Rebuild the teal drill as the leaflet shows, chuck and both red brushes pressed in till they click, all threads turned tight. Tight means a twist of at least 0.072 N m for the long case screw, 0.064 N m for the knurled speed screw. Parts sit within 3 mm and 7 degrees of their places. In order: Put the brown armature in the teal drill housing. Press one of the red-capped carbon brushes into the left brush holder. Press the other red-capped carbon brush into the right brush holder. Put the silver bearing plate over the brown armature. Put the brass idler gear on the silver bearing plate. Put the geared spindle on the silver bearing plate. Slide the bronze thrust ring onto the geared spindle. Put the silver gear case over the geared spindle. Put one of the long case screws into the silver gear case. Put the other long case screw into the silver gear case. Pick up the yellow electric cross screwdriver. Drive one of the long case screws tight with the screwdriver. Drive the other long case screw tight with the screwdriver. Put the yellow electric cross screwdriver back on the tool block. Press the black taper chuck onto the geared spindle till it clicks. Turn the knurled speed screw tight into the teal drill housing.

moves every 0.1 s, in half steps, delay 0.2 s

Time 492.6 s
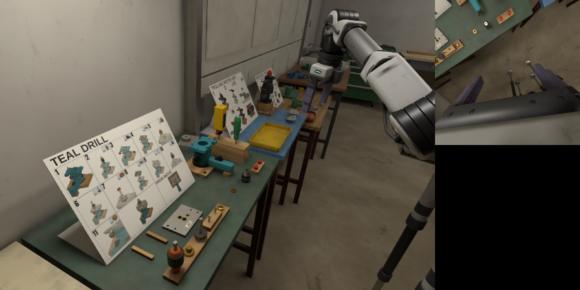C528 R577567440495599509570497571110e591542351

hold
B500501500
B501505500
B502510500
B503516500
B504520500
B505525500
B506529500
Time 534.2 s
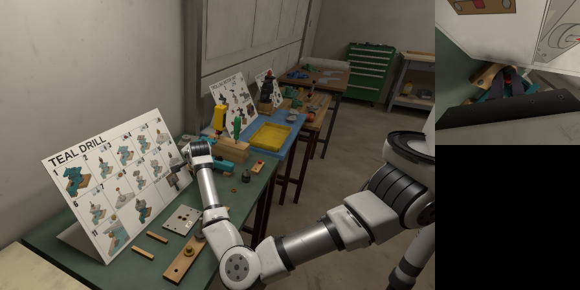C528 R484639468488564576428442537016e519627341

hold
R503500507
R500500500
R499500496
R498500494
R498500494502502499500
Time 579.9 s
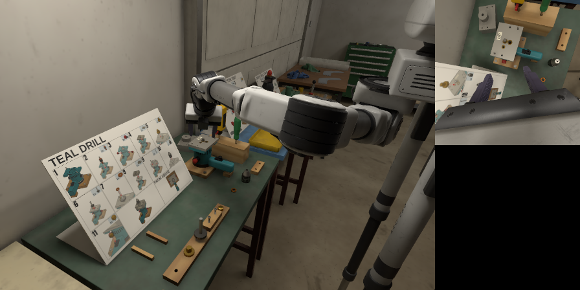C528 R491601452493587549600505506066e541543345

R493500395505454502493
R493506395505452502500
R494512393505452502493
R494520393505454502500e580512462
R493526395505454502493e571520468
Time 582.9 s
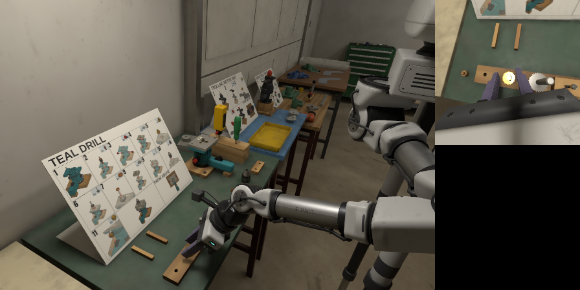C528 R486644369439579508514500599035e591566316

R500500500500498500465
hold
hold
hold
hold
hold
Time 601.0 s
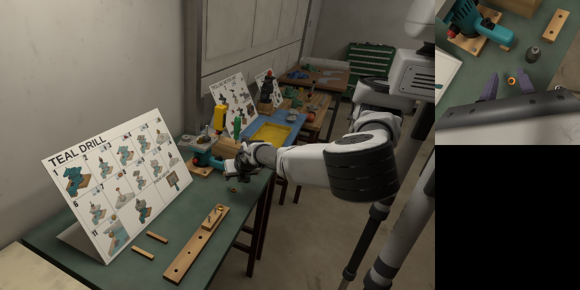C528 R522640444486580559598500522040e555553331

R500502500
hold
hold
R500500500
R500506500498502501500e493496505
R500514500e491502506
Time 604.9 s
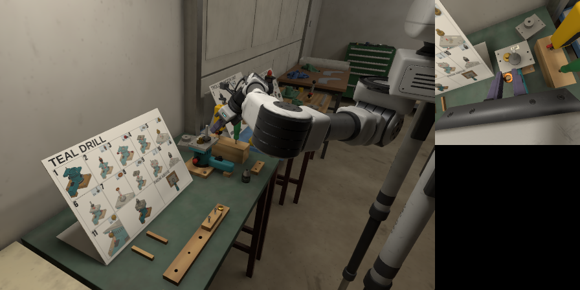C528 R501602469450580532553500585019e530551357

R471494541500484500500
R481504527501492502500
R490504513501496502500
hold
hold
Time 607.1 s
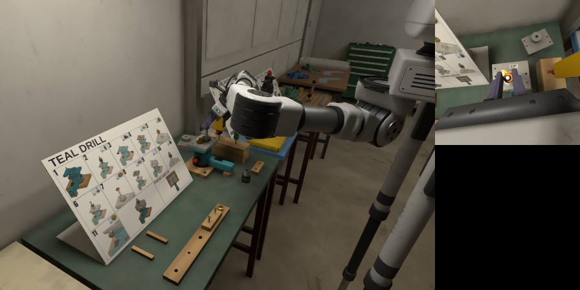C528 R493606480445580523537499593019e521551376

R500512500
R500510500
R500510500
R500512500
R500512500
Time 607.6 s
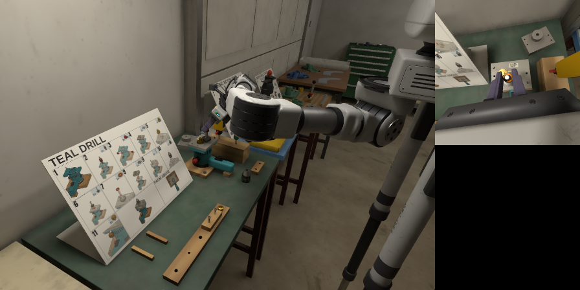C528 R493609480445580523537499593019e520553376

R500512500
R500512500
R500512500
R500512500
R500512500
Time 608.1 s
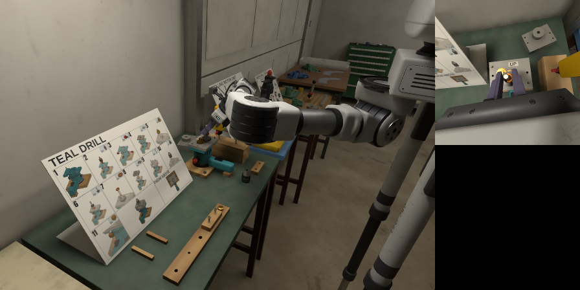C528 R493612480445580523537499593019e520554376

R500512500
R500510500
R500510500
hold
hold
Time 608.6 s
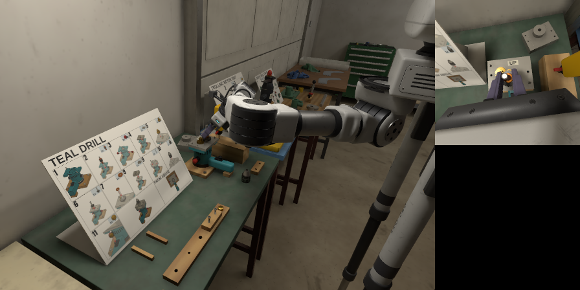C528 R493615480445580523537499593019e520556376

R500502500
hold
hold
R500502500500500500513
hold
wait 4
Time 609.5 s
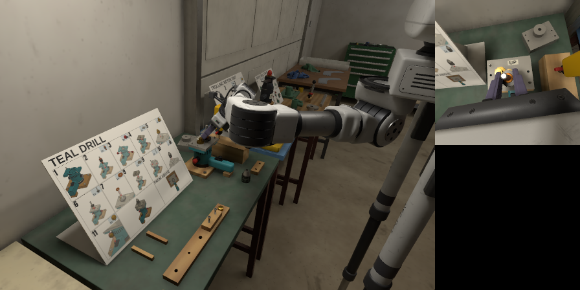C528 R493615480445580523537499593030e520557376

R500496500
R500488500
R500474500
R500460500
R497452503500502500500e504468500
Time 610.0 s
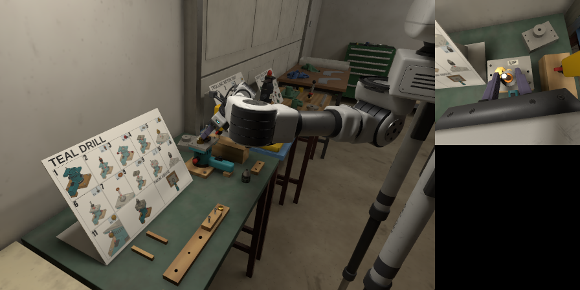C528 R493614480445580523537499593032e520556376

R495448509500506500500
R485456521497516499511
R472470537497528497500
R461490554494540496524
R457506564494548496500
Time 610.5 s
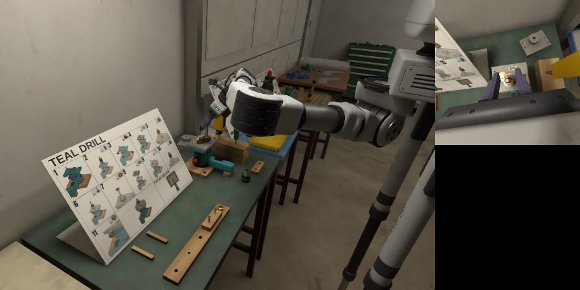C528 R492603482446581525542500591032e521549376

R457520571494552496531
R460530572494554496500
R463538570495556498515
R468544566495554498500
R472550565494554496512
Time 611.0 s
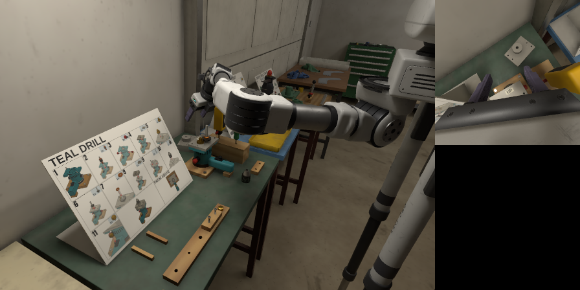C528 R481605499464584540576502565068e518554386

R476554563494554496500
R480560559494554496507
R487564555494554496500
R495568547495552498500
R504572537495546498500
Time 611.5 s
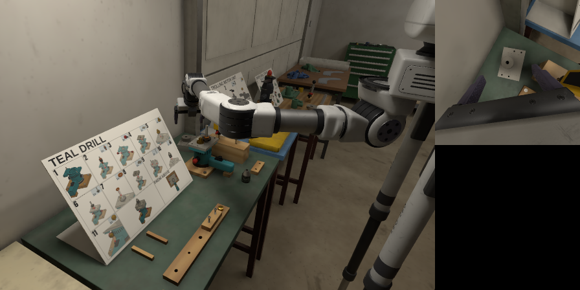C528 R474618516489588547598502520101e515566404

R512564525496534500500
R514548514498520501500
R508528503498510501500
R503512501
hold
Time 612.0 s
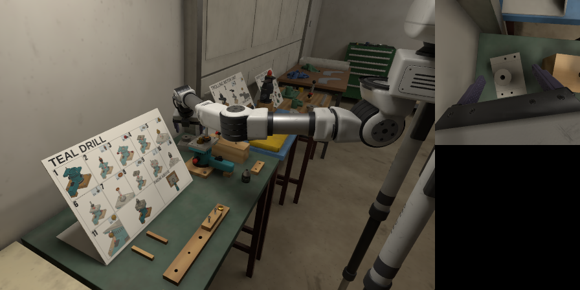C528 R476634525507590544599500484101e517576421

hold
hold
hold
R497506499
R496516500
R494528502502498499500
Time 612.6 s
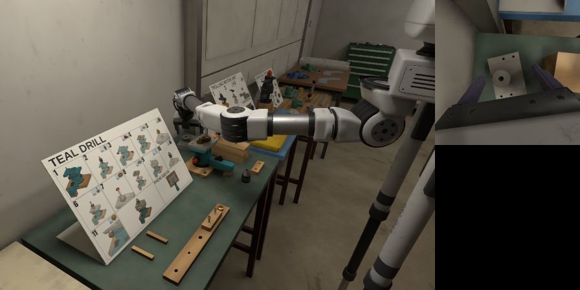C528 R476636525508590543598500483101e517577422

R494534502
R496538500
R498534501
R500526500
R501516502
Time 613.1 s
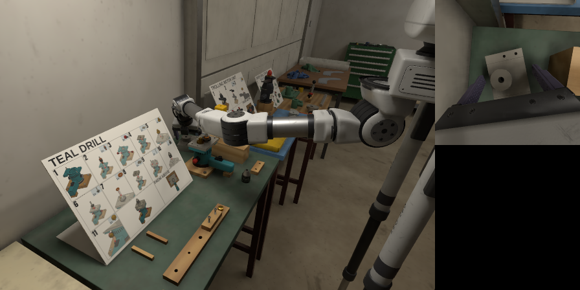C528 R474644525508590544599500483101e518581423

R500508500
hold
hold
R500500500500500500460
R500500500500500500460
R500500500500500500460
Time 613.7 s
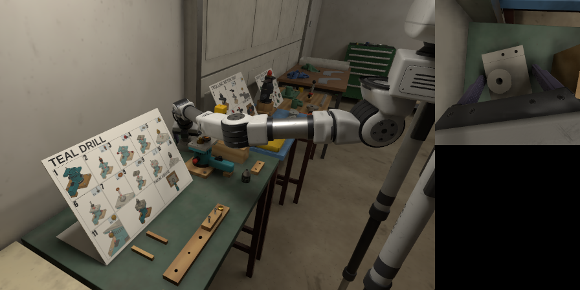C528 R475647525508590544599500483101e519583424

R500500500500500500460
R500500500500500500460
R501500502500500500490
R501500502500500500490
R500500500500500500490
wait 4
R500490500500498500500
R498478501500496500500
R496456501501486502500
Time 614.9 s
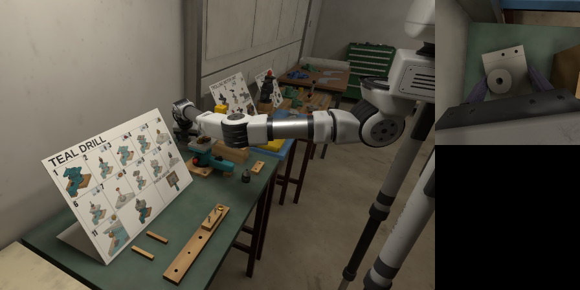C528 R475647525508590544599500483080e519583424

R494440502500474500500
R493430498500462500500
R492426497500452500500
R492426497500446500500
R494426496500444500500
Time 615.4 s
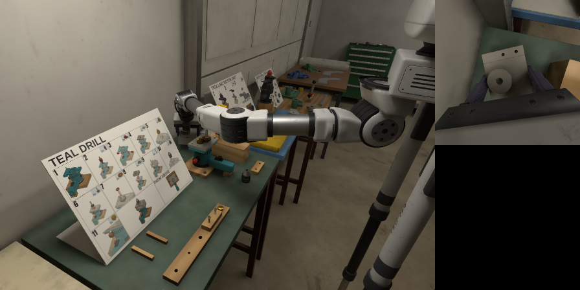C528 R473636525499590544600500502080e517576420

R497428493500442500500
R499428487500442500500
R502430484500444500500
R506432483500444500500
R511432479500442500500
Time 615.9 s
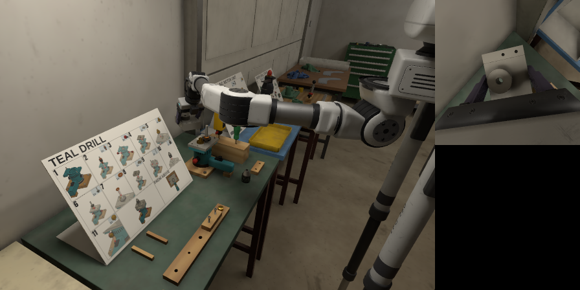C528 R472617524477590538586500551080e515560416

R514432475500442500500
R519434471498444501500
R522438468500444500500e509458507
R527444464500442500500e510460505
R531448458500442500500
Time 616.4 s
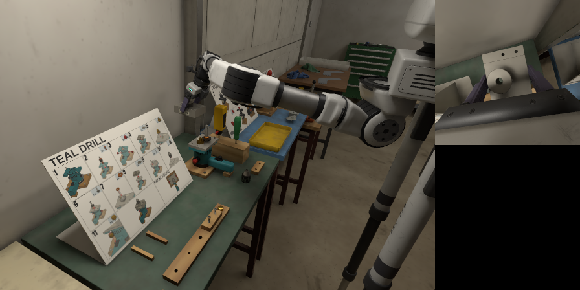C528 R475600518461590521548500588080e518545416

R536454454498444501500
R539460452499444498500
R543468451499442498500
R546474447499442498500
R550482446498444501500
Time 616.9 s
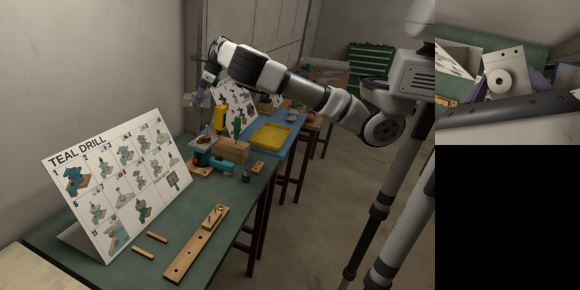C528 R483588506456590499498500600080e521534417

R552490445498444501500
R553500445499442498500
R552508447499442498500
R553516449499442498500
R553524449499444498500
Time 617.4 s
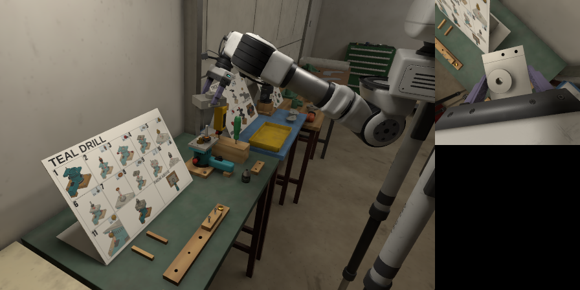C528 R496584492462590477447499585080e523528415

R552534452499450498500
R549540455499460498500
R538536466499474498500
R527526476499486498500
R515512490499494498500
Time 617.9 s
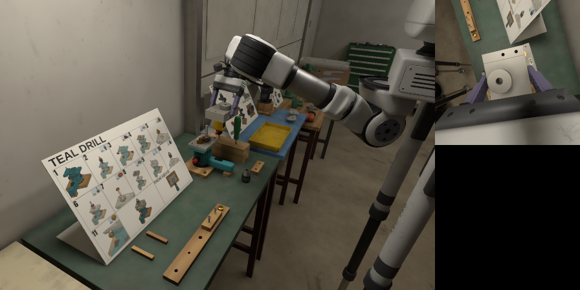C528 R509592479477590463415499552080e522529410

hold
R500498500
hold
hold
hold
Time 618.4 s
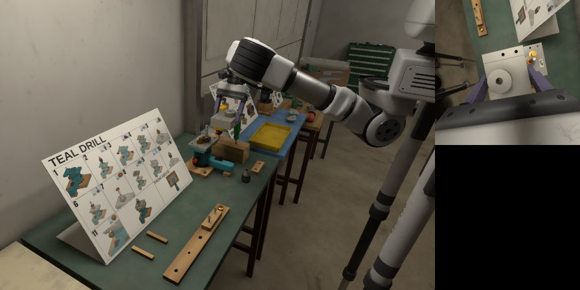C528 R513596476480590461411500546080e521530409

R487496501
R471496503
R455498505
R443498508
R436498508499500503500
R437498510
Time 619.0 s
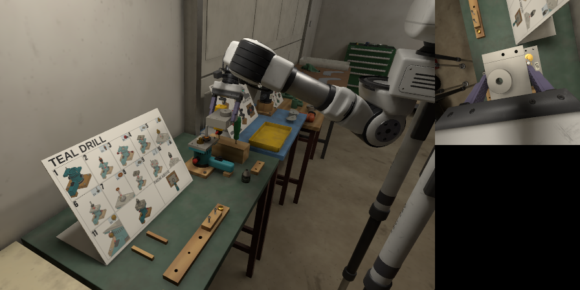C528 R507596476480590461411501546080e521531409

R449498507501500502500
R464500506
R482504503
R494512502
R500524500
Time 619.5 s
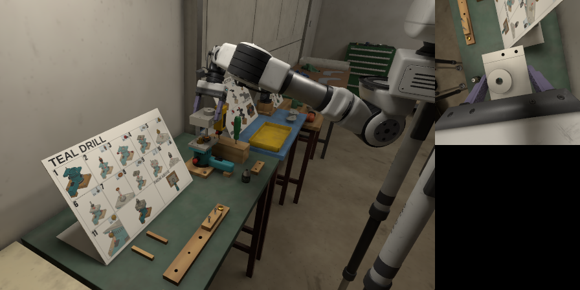C528 R492596478479590461411500546080e520533412

R502532499
R502530499
R500520500
hold
hold
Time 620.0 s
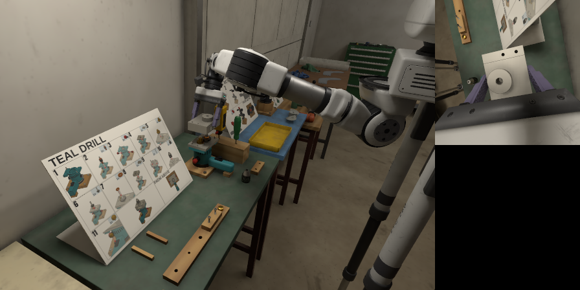C528 R492603478479590461411500546080e519537413

hold
hold
R501498502
R501502502
R502508499
R502510499
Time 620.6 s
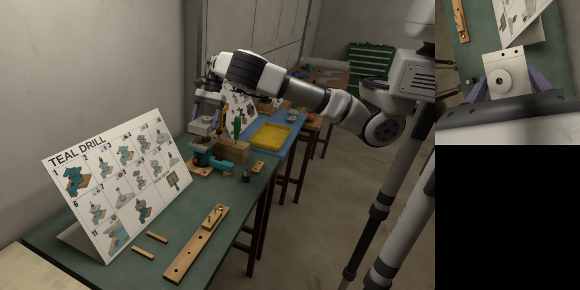C528 R492604479479590461411499546080e519537413

R500508500
R501508502
R503508501
R503508501
R500508500
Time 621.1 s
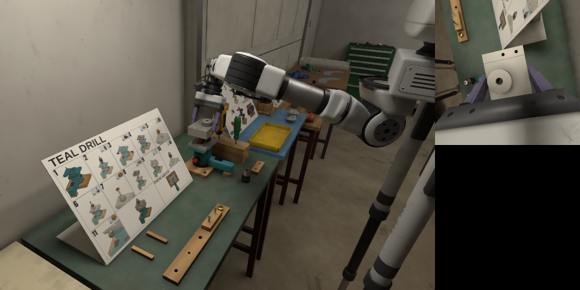C528 R492608479479590461411500546080e519539413

R500508500
R500508500
R500508500
R500510500
R502510499
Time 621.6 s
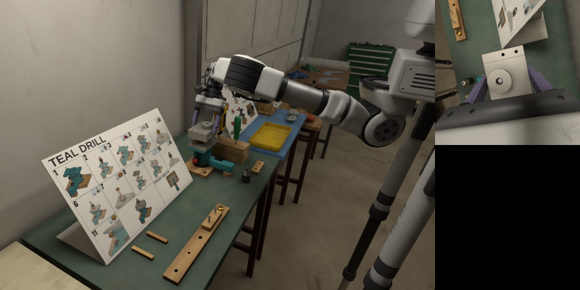C528 R492611479479590461411499546080e518540414

R503508501
R501508502
R501508502
R500508500
R500508500
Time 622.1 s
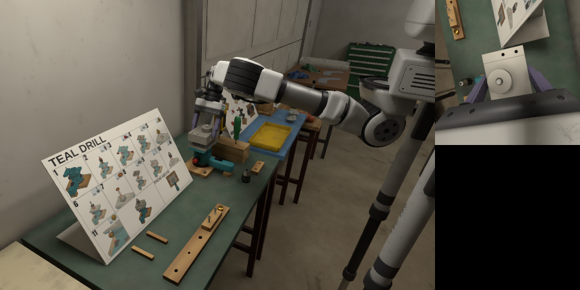C528 R492614479479590461411499546080e518542414

R502508499
R502508499
R500508500
R500506500
Re497512499
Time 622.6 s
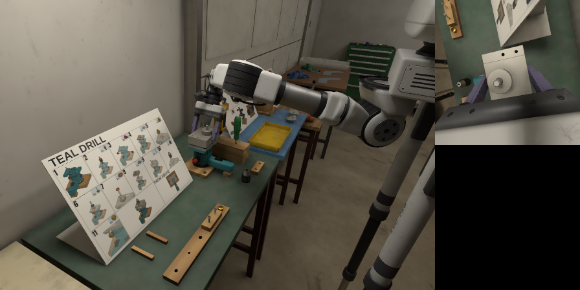C528 R492617479479590461411499546080e518543414

hold
hold
R500498500500500500500
hold
hold
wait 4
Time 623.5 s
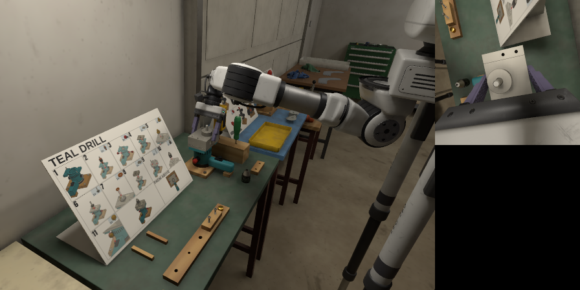C528 R492617479478590461411499546080e517545414

hold
hold
R500500500500500500516
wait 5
R500498500
R500492500
